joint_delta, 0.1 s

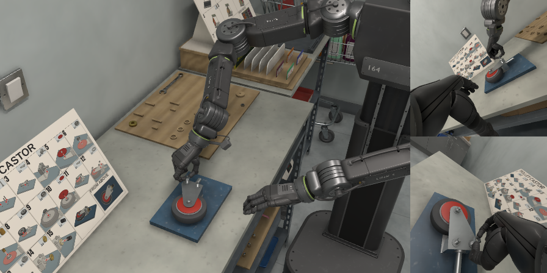R joints 55 66 -79 87 39 -48 68, 555 -430 72, 1 -1 -100, 91 -41 1, 4, tips 15 27 90, 16 49 91, 5 37 55, -8 34 50, -18 34 45. L joints 75 1 -103 56 104 -18 -23, 589 -168 116, 12 -27 -96, -41 87 -29, 81, tips 13 10 103, 18 -89 104, 3 -90 105, -11 -90 102, -24 -88 86. Torso joints 835. Base. Camera 1316 100 938, -68 -41 -61, -52 85 0

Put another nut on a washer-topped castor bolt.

R485504502517433500547496t499503499i501496498m500500500r500500500l500500500 B500500500
